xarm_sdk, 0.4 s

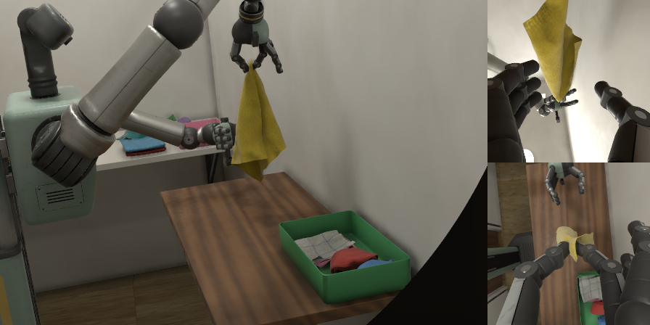R 565 45 449, 3 50 -86, 100 -9 -2, 0, tips 0 -6 146, 23 78 145, 0 8 148, -23 78 145. L 580 224 224, 12 -98 15, 99 12 0, 69, tips 0 43 145, 23 -44 147, 0 -44 147, -23 -44 146. Base. Camera 53 -1603 686, 27 92 -27, 95 -30 -9
right.set_servo_cartesian([565.0, 44.6, 449.1, -178.7, -30.3, 84.0])
right.set_gripper_position(0)
right.move_thumb(0.0, -5.8, 145.7)
right.move_index(23.0, 78.3, 145.0)
right.move_middle(0.0, 8.4, 147.7)
right.move_ring(-23.0, 78.2, 145.2)
left.set_servo_cartesian([580.4, 223.9, 224.1, -1.2, 81.2, -84.5])
left.set_gripper_position(468)
left.move_thumb(0.0, 43.3, 145.3)
left.move_index(23.0, -44.3, 146.5)
left.move_middle(0.0, -43.8, 146.6)
left.move_ring(-23.0, -43.6, 146.4)
base.move(0.0, 0.0, 0.0)

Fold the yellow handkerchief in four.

right.set_servo_cartesian([545.0, 44.3, 448.8, -178.0, -30.3, 83.6])
right.set_gripper_position(2)
right.move_thumb(0.0, 4.0, 140.5)
right.move_index(23.0, 78.0, 145.1)
right.move_middle(0.0, -8.3, 140.0)
right.move_ring(-23.0, 77.8, 145.3)
left.set_servo_cartesian([591.7, 208.0, 223.0, -1.9, 81.1, -93.9])
left.set_gripper_position(375)
left.move_thumb(0.0, 36.5, 144.3)
left.move_index(23.0, -36.4, 146.5)
left.move_middle(0.0, -35.9, 146.6)
left.move_ring(-23.0, -35.8, 146.4)
